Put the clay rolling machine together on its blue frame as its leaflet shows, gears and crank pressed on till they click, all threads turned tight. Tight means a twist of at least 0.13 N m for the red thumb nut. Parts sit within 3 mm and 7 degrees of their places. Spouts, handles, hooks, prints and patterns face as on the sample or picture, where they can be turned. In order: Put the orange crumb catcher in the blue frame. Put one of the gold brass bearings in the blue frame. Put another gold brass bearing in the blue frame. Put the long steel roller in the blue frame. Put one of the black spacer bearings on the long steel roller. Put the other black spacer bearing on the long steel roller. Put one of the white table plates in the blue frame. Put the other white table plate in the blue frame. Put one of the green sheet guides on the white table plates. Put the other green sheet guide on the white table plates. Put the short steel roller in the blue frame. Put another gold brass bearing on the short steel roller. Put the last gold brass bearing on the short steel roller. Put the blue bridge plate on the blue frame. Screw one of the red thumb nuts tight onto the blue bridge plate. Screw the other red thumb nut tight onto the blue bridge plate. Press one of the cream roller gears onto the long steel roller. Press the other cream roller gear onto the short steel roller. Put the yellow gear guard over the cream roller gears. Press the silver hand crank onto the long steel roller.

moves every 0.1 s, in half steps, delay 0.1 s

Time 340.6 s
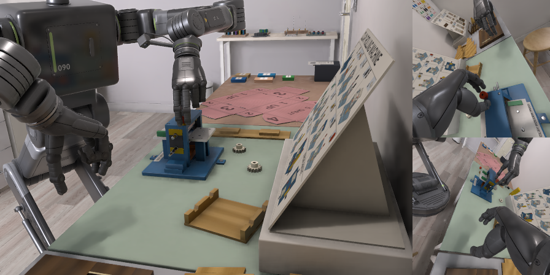C520 R444568399500600500552500586065t515507624i524587625m506586625r490540566l479539559e373519420 L484565466500600500497500600031t518475624i524431625m506429625r490458560l478460555e517515563

Lt498500500i500501500r500501505
Lm500502500r500501505l500501504
Lt499500500r500500502l500500502
Lr500500501l500500501
L500498503500498500500
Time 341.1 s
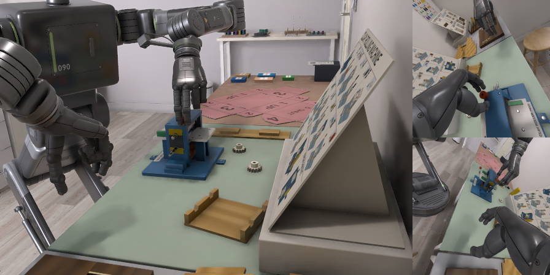C520 R444568399500600500551500586065t515507624i524587625m506586625r490540566l479539559e373519421 L484565466500600500497500600029t516475624i524431625m506431625r490460566l478461560e517515563

L500498503500488500500
L498498501500474500500
L497498502500458500500
L498498504500442500500e491486469
L500498503500430500500
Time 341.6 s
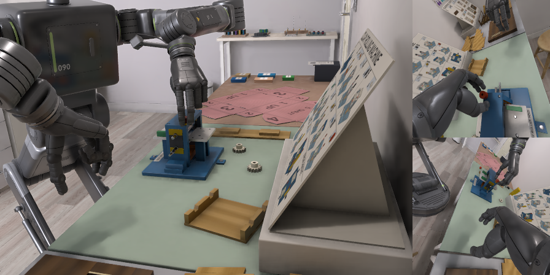C520 R444568399500600500551500586065t515507624i524587625m506586625r490540566l479539559e373519421 L484565467500600500466500594029t515475624i524432625m506431625r490460566l478461560e516513559

L498498501500424500500
L498498501500428500500
L498498501502436499500e478494443
L500498503502452499500
L498498504500468500500
